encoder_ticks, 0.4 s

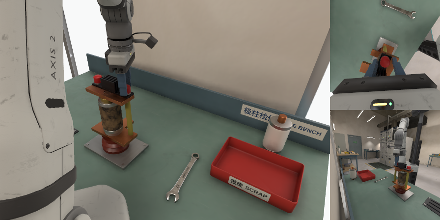R joints -70 24 104 0 52 94, 231 480 265, 0 0 -100, -40 -92 0, 42. Torso joints 526. Base. Camera 162 -135 594, 25 79 -56, 95 -30 0
1246,2318,3237,2046,2640,3116,42,526,0,0,2048

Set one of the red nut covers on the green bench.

1247,2318,3237,2046,2639,3116,2,526,0,0,2048
